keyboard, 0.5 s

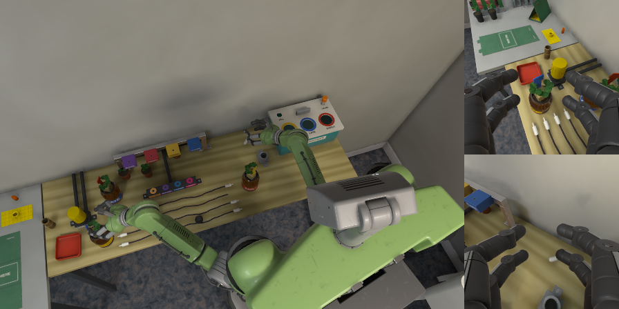R 107 1240 781, -65 55 53, 62 -2 78, 37, tips 19 -26 147, 18 27 147, -18 26 146, -18 -26 147. L -453 1165 350, -81 57 9, 11 0 99, 57, tips 18 37 147, 18 -37 147, -18 -37 147, -18 37 147. Base. Camera 1446, 2 88 47, 100 -2 0

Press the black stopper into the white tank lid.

R> a80 f8 s88 q9 x1 L> x1
